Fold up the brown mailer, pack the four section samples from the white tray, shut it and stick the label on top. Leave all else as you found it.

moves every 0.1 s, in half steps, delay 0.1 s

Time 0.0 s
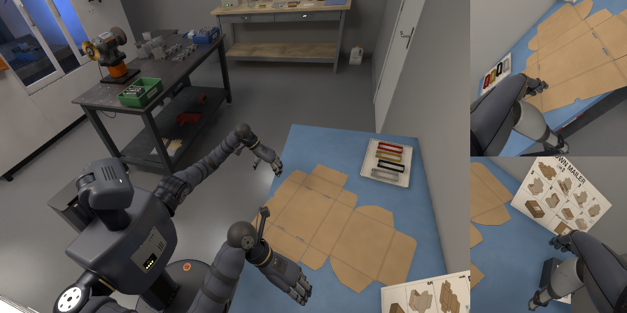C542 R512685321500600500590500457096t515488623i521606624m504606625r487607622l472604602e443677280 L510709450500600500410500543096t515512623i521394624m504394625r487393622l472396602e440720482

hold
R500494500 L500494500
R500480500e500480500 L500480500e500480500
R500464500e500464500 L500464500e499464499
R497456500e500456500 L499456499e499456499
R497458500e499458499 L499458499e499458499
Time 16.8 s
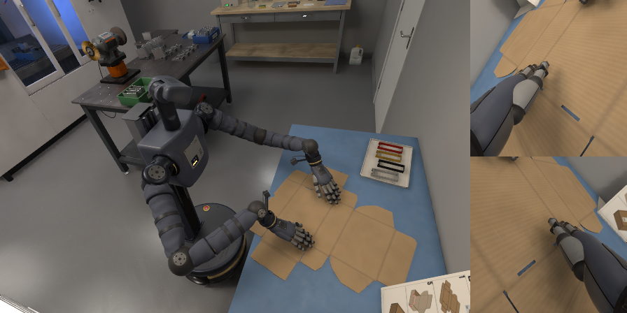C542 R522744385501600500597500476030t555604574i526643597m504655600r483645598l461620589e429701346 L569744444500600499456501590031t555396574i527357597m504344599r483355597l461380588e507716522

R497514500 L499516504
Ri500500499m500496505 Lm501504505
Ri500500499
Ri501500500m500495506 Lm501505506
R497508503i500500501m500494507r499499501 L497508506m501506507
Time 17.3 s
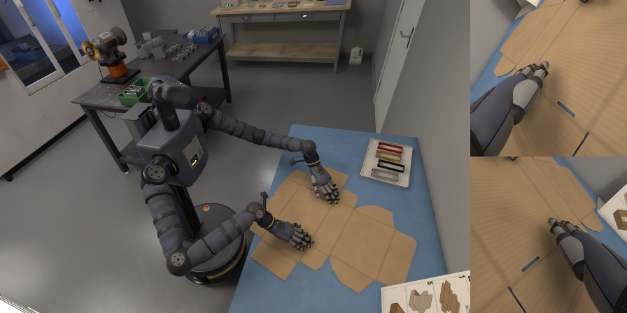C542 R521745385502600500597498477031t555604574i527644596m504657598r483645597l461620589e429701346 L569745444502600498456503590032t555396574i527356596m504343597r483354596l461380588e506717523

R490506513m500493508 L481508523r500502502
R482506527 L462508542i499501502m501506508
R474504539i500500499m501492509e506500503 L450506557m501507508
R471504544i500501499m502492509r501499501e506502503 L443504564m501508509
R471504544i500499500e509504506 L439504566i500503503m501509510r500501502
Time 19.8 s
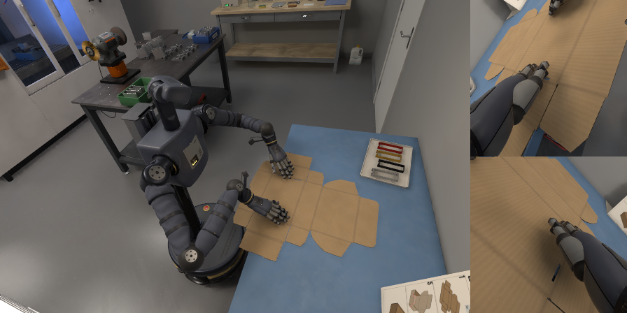C542 R503744416503600500597497476029t555604574i527643597m505653602r482645597l460620588e435709353 L523744487502600498456503590030t555396574i527357597m504346602r482357600l461379588e478722577

Rm501492509 L486510509m503509509r500497495
R497508503502500507500 L493510504r500498495l499496495
Rm501492509 Lm502510510r500498496
Lr500498496
Rm501492508 L499506501r500499500
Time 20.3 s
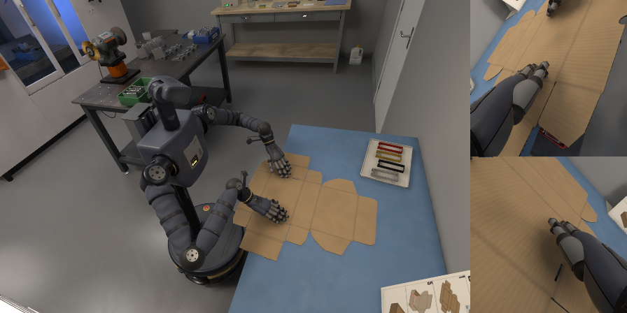C542 R502744416503600500597497476030t555604574i527643597m505654602r482645597l460620588e436709353 L522744488502600498456503590030t555396574i527357597m504346601r482355596l461379588e477721578

Rm501493508 L508496497r500501502
L522486486506496503500
Rm501492508 L543476447504474504500r500501501
Rm501492508 L557474416504452504500m499506505
L540492433503464500500m498499499
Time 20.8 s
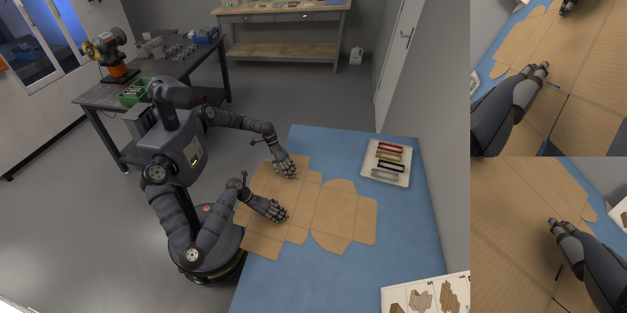C542 R502744417503600499597497476030t555604574i527643597m504654601r482645597l460621588e436709353 L530740478500600500440500580025t556396574i527357597m507356611r482355597l461379588e487725563

Rm502491509 L512516476501486499500m498493493
L497530503m498492492
L496530507
R497508503m501492509 L489522509m499497497
R494508506e507496501 L482514513m498499499
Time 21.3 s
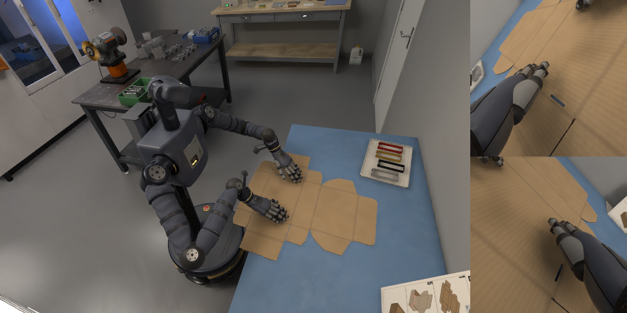C542 R502744417503600500597497476030t555604574i527643597m504654601r482645597l460621588e436709353 L530744476501600499435502576031t556396574i527357596m505345599r482355597l461379588e485728562

R493508510m501491509 L478508517m499500501
R492506511m502492508l500502497 L476504519i500501501m500503505r500501501
L485504513m501504506
R496508504m502491509 L493504504m501506507
Li499501502r500501502
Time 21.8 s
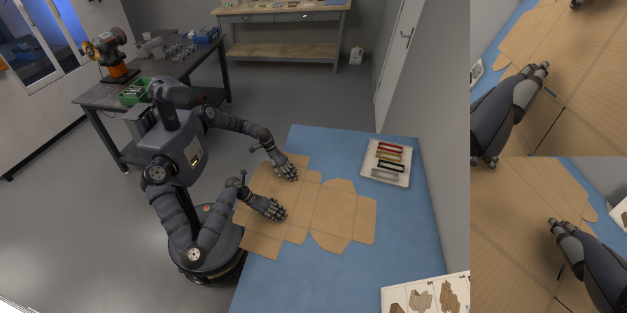C542 R501744418502600500597497476029t555604574i527643597m504654602r482645597l461620588e437709354 L526744479502600499435502576032t556396574i527357596m503343598r482355597l461379588e482727566

Rm502491509 Lm501506507
L497506503
R497510503 L496512504i500500501m501506507
R497512503 L493518504m502507508l500501500
R493512504 L483518509i500500501r501501501
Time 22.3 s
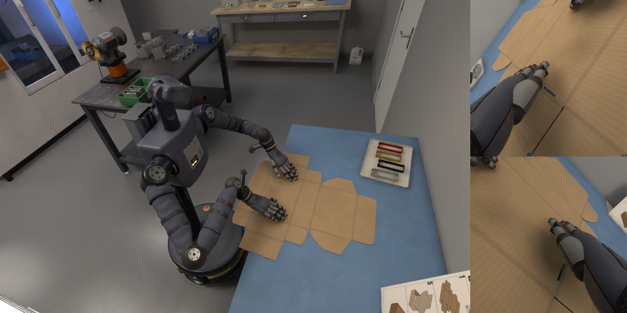C542 R501744418503600499597497475030t555604574i527643597m504654601r482645597l461620588e437709354 L525745479502600498435503576033t556396574i526355596m503343597r482354596l461379588e481727567

R490510504 L473514513i500503503
R489510506 L469514515i500504505m502509510l499496495
R490510504 L469512515i501502502m502510511r501501500
R493510502 L479514510i501505505r500501501
Rm501490510 Li501501501m502509511r500502502
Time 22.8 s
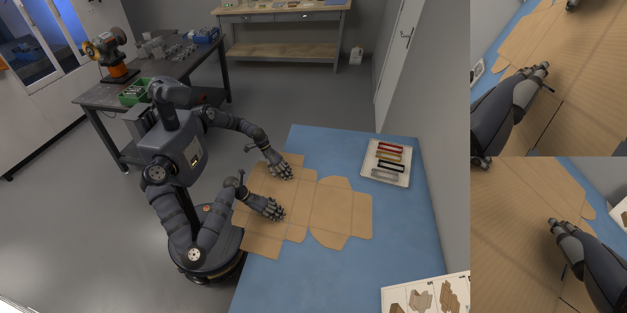C542 R499744420503600500597497476030t555604574i527643597m506654601r482645597l461620588e437709354 L519745481503600497435504576032t556396574i526356597m504344598r483354596l461380589e478727571

L496514501i501501500m502510511r500502502
Li501500499m502511512
R497504500m500490511 L496510501i501500499
R497482500 L496484501i501501499m502512513
R496460499502498507500m499490511 L500456506i501500498m502513513
R480466492500484506500m499491508 L526446522501506504500i500500499r500499500
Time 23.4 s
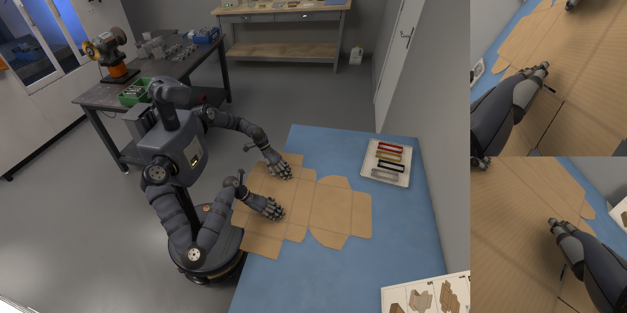C542 R498742420502600500597498476026t555604574i527643597m506648609r482645597l461620588e438708354 L519742482502600498435502576027t556396574i527359600m506351606r483356598l461379588e480725571

R460482484500468503500m499502498 L554450542494514500500i500500499m499498498
R433492471501444501500m499509491 L589462567489522497500m499492492e494456544
R415494462501424501500m499510490 L616472582486526495500i500496495m498491491e492462537
R419496460500418500500e358418440 L616484573486526492500m499494494r500500499
R433498463500420500500m500502497e381420462 L604494557489524489500i500496495r500499499
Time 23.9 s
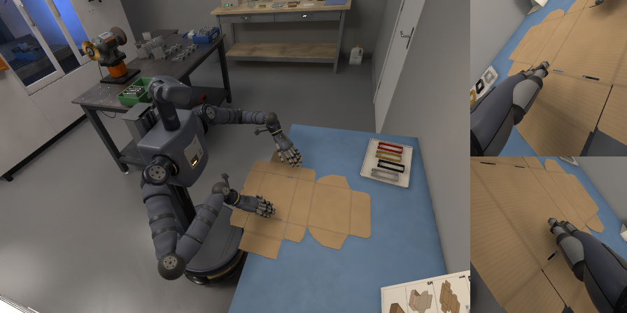C542 R485738414500600500599500516028t555604574i527643597m504651605r482645597l461620588e418699342 L537732495502600491447509585026t556396574i526361602m505349605r483355598l461379588e481717579

R446496467501424501500 L601502545490522485500r500500499
R457496472501426501500 L606510528488520480500
R464498476503428500500 L613518515488520475500
R476498485503442500500 L620530505487520468500
R486500492501458501500 L624538501485520463500
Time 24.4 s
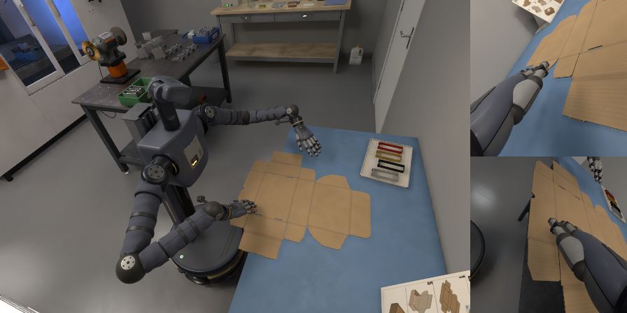C542 R470737405500600500559500581029t555604574i527643597m504653602r482645597l461621588e395684336 L571733505517596476472528592029t556396574i526360601m504346602r483355597l460379588e491718567

R491512494501476501500 L606544497487522468500
R494524494 L579546490490522473500
R494538492 L533552463496520485500
R496546490 L496556435500518494500
R496542493 L482542427503514497500
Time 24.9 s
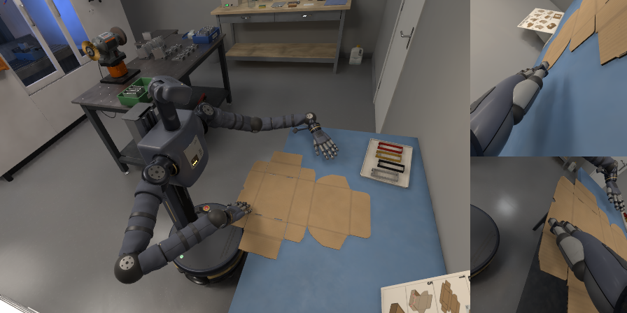C542 R468741404500600500546500589029t555604574i527643597m504653602r482645597l461621588e394685336 L592744501531587462496541591029t556396574i526360601m504346602r483355597l460379588e502717550

R497532494 L482520432501514499500
R499518496 L481506437500514500500
R499508499m500498503r500499502 L481502434500514500500l500501500
Rr500498502 L476502421500514500500
R500500500r500498502 L475500408500516500500
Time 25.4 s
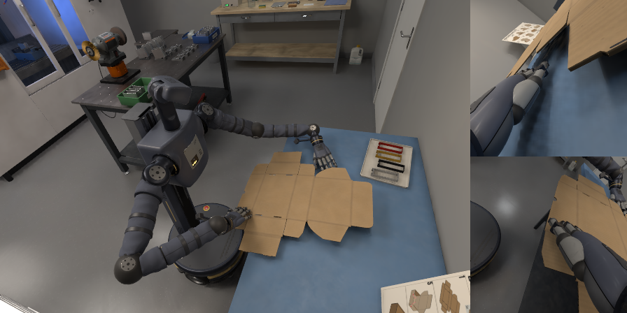C542 R467748403500600501547499589030t555604574i527643597m504654601r482646596l461621588e393687336 L586750479525587458510540591029t556396574i526360601m504346602r483355597l461380589e504719538

R501486501r500499500 L484498437500512500500l499496495
R504468504m500499501r500498502
R504456510r500500501 L499500501r500501502
R507450515m500500499
R516462527501510499500m500501499r500500499 Lr500500501
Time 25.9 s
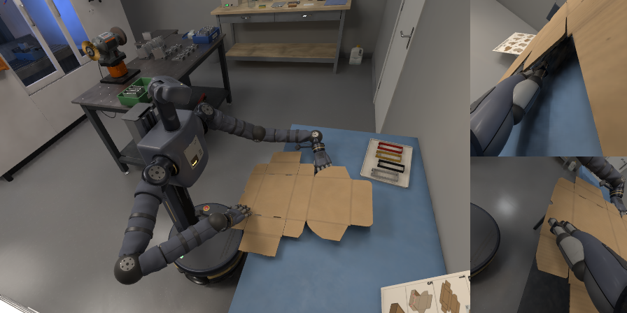C542 R468743403500600501547499589029t555604574i527643597m504653603r482645598l461621588e394686336 L583750469523587457516540590029t556396574i526360601m504346602r483355597l460380588e504719533

R530478541506520494500
R550490560510534493500
R567496577513544490500r500499500e574534510 L500500500r499498498
R576502582515544487500r500499500
R580506581514540486500r500503496 Lm500500499
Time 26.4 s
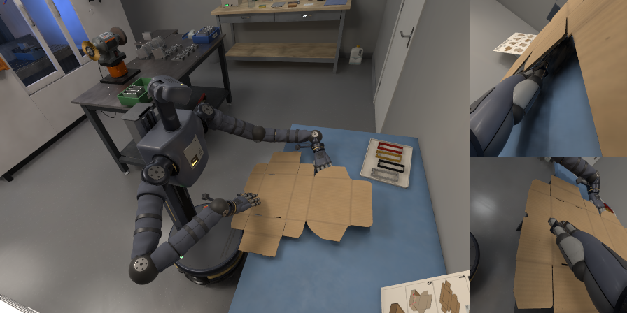C542 R481737419507599507569490572030t555604574i527643597m504654602r483641603l461621588e411693339 L583750469523587457516540590028t556396574i526360601m504347602r482355598l460379588e504719533

R587514574510536487500
R591520564508528489500 L500498500
R580524550507520490500 Lm500500501
R563528536503516491500 Lm500499500
R536530521 Lm500500501
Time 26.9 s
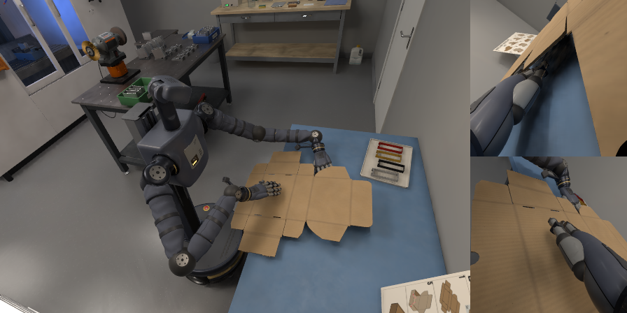C542 R504741436519597512584477549029t555604574i527643597m504654602r483642602l461621588e432710352 L583750469523587457516540590029t556396574i526360601m504346602r482355597l460379588e504719533

R511530506500502497500 Lm500499499
R501532499 Lr500500499
R499532499r499503496 Lm500499498r501501500
R496534499r499502496 Lm500501500r500498498
R493534496m500500499r500498502 Lr500498497
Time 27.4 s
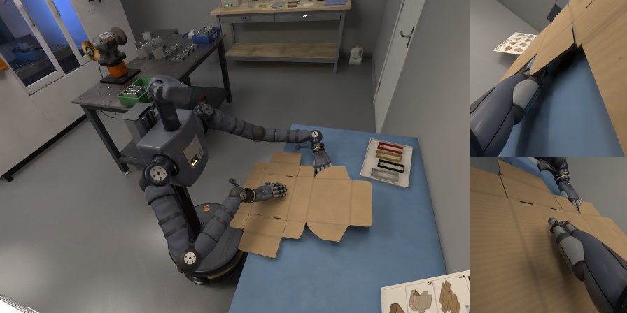C542 R507749438522597512584475547030t555604574i527643597m504655601r482645598l461621588e430715354 L582750469523587457516540590028t556396574i526360601m505347603r483357600l460379588e504719533

R489534494r500501498
R487532493m501498503r500500499 Lt498499500
R487526493r500499499l500499501
Ri500497504m501496505r501496503l499502497 Lt500500501m499496494
Ri500496505m501493508r500497501 Lt499499500m499496494r500497497
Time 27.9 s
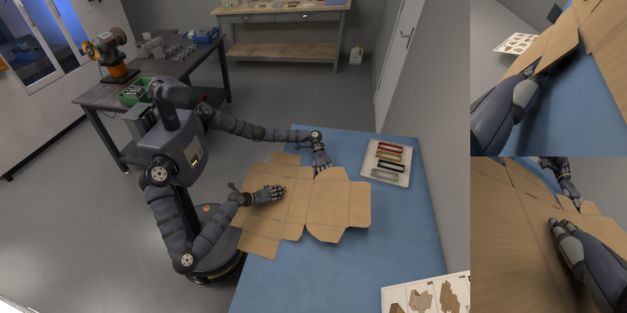C542 R506752437525596513584472547033t555604574i527647593m504658596r482648594l461622587e427716354 L583750469523587457516540590026t555396574i526359601m505350607r483357601l460379588e504719533

Ri500495506m501492508r500496503 Lt500499500m499496493
Rl499501497 L497498497t500500499m500495493r500497496l500501500
Ri500494507m501491510r501497504l499501497 L481490485496508507500t501501500m500495491r500498497
Ri500494507m501491511r501497504l499501496 L463484469493518516500t501500500m500494490r500500499
Ri500493508m501490512r501497505 L453476460496524524500t500499500m500494490r500501501l499496495
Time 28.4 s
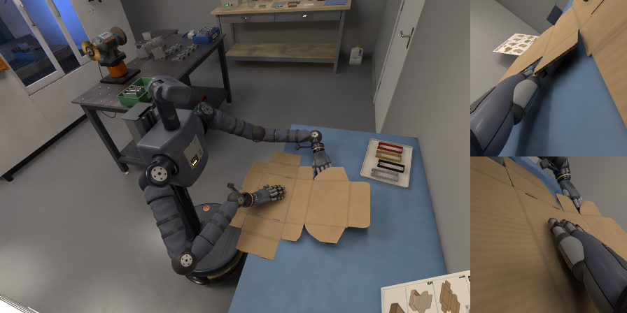C542 R506752437525596513583471547032t555604574i527646594m504657597r482646594l460622586e426716353 L580749467518587454518543589028t555396574i526359601m504347603r483354596l461382591e505719531

Ri500493508l500501498 L451470458500526528500t500499500m501497492r500501501
Ri500493508m501492509r500496505l500500501 L449470470503524528500t501500499m501498495
Ri500493508m501491510r500495506l500500502 L446470484506522525500m501504505
Ri499492508m500491511 L451472502509516514500t505500497m500502507
Ri499492508m500491511r500495506 L454476513511512503500t507500497m500503507e491514535
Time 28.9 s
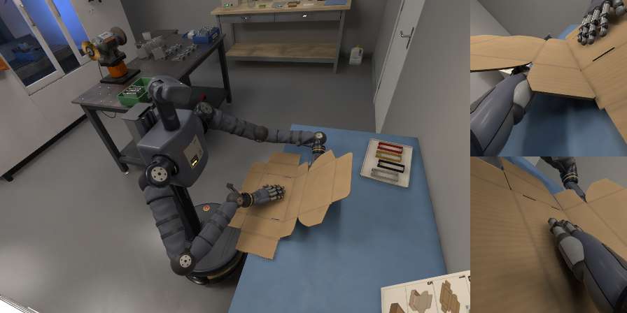C542 R506752438527595514583470547031t555604574i528645595m505656598r483646595l460623585e426717353 L565743460488589455526546585029t551396577i526359601m504344596r483355597l460380588e507715527

Rm499490511l500500499e517492500 L451486525513504498500m500501503
Ri498493508m499489511r499497504l500501498 L449494529514496497500t508501496m500502502
Ri498492508l500500499 L452500532520492497500t506500497m500501501
Ri498493508m499489511r499496504l500500501 L459502530525490494500t509502498
Rm499489511r499496504 L466504529525488494500t510503499
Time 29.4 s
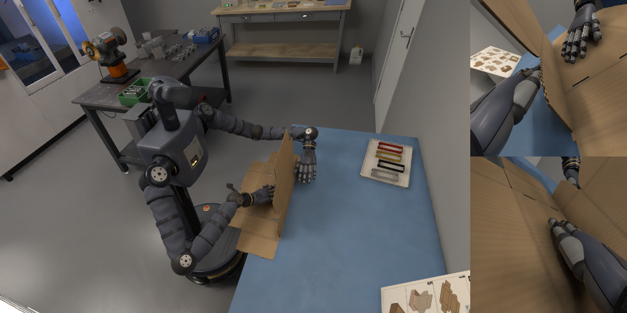C542 R505752438526595514583470548030t555604574i527643597m505655600r483645597l460624584e427716353 L554740466491594468525534591026t551394574i526359601m504347602r483355597l460379588e502721539

Rr499496504 L472506523523488494500t511504498
Rm499489511r499496505l500500499 L483508514514494497500t509503499l500498497
L496506504503500500500t508503500
R498524493m499489511l500501498 L528502485482510504500t506503501
Rr499497504l500501499 L562498474462518510500t506504501
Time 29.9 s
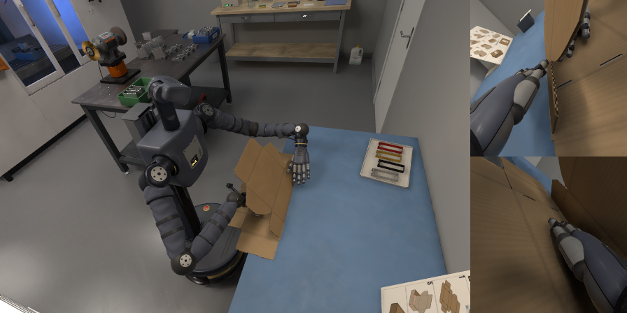C542 R505752438527595514583470548030t555604574i527643597m504654601r482644598l460622587e427716353 L550740471496598480519520596028t558396572i526359601m504347602r483355597l461380588e500722545

Rm499489512 L582504490465504508500t503502501
Ri499494506m499488512r499497503l500502498 L584512520482484502500t502502502
Rm499488512r500495505l500502498 L574518541494474497500
Rm499489511 L561520552503472494500t499501502
Rm499488512r500497503 L550520554508476491500
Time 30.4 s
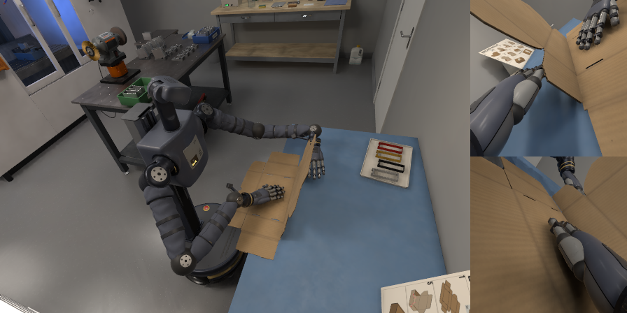C542 R505752438527595514582470548030t555604574i527643597m504654601r482644598l460624585e427716353 L568742472494591460514541590030t561398574i526359600m504347602r483355597l461380588e505718538

L540514559514482491500t495498500
Rl500499500 L522494572528490494500t496498499
Rm500488512 L504476588544496501500t496498499
Rl500499501 L491464586551498505500
Rr500498503 L487462574552498506500i500497496
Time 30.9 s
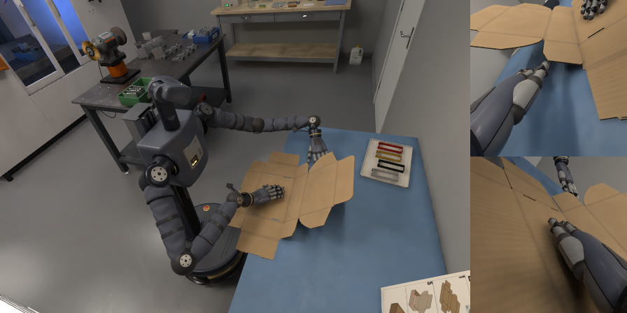C542 R505752438527595514582470548030t555604574i527643597m504654601r482644598l460623584e427716353 L576741494503599485502515599029t556397574i526359600m504347602r483355597l461379588e506710549

Rm500487512 L491474544535500507500
Rr500498502 L499490516513500504500
hold
Rr500498501
Rm499487513r500498502
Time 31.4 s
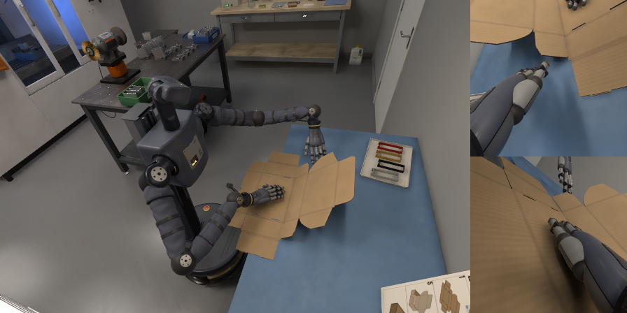C542 R505752438527595514583470548030t555604574i527643597m505654601r482645598l460623585e427716353 L574736503500600505502495600029t555396574i526359600m504347602r483355597l461379588e507706551

hold
Ri499495506 L503504497
Rm499486513 L504504496
hold
Rm499486514 L503502497
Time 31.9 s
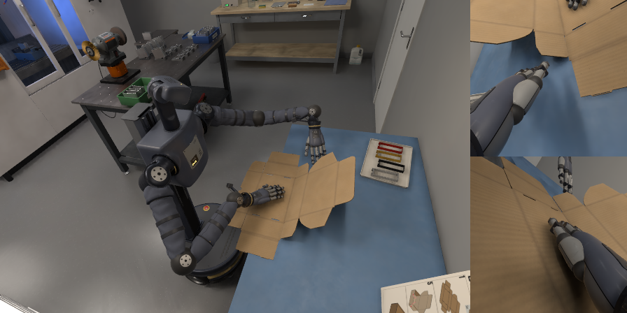C542 R505752438527595514583470548030t555604574i527644597m504654601r482645597l460623585e427716353 L574736503500600505502495600029t555396574i526359600m504347602r483355597l461379588e507706551

Ri498494506m499486514
hold
Rm499485514 L497516492487504499500
Ri499495505 L490548476465512496500
L483570466449518495500
L477568464449518495500
Rm500485514 L471540478466514498500
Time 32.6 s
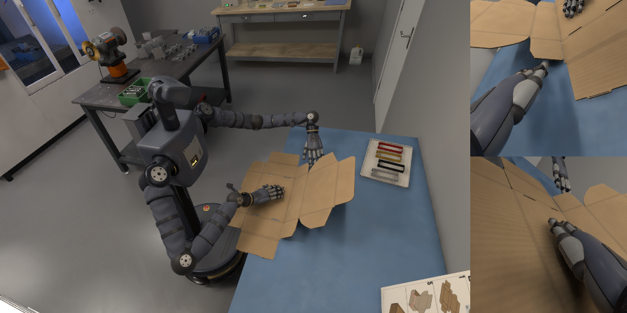C542 R505752438527595514582470548030t555604574i527643597m504654601r482645597l460623585e427716353 L572745497502598482510517598029t555396574i526359600m504347602r483355597l461379588e503714551

L467498502493510502500e483508523
Ri499495504r501498502 L465460522516506504500
Rm499484514 L461438529530502507500
L458432523538500504500
Ri499496504 L456430510540500499500i502497496l500501500
